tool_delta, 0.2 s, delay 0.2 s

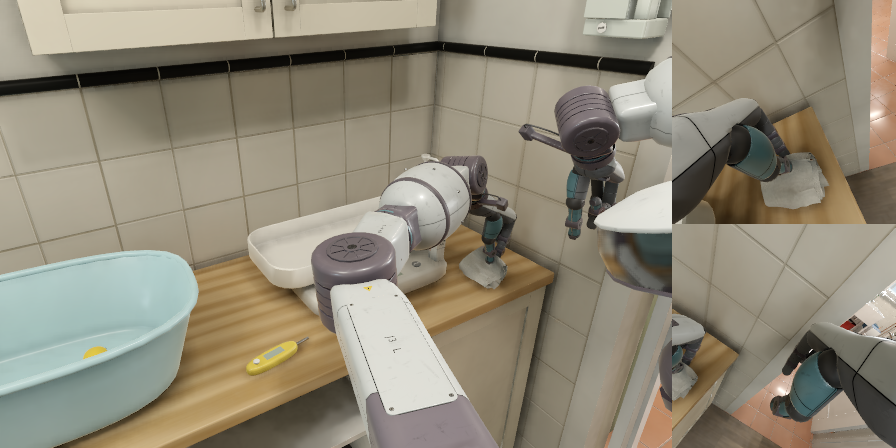R 466 410 807, 0 100 0, 82 0 57, 24, tips 21 28 154, 22 89 155, 9 54 93. L 359 570 971, 0 100 -4, -78 -2 -63, 0, tips 21 -50 153, 25 -69 156, 9 -56 79. Camera 625, -1 44 90, 100 3 0

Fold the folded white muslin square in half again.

R500500500500500500501t500500500i500500500m500500500 L505472522497500499500t503475490i505526489m500500500
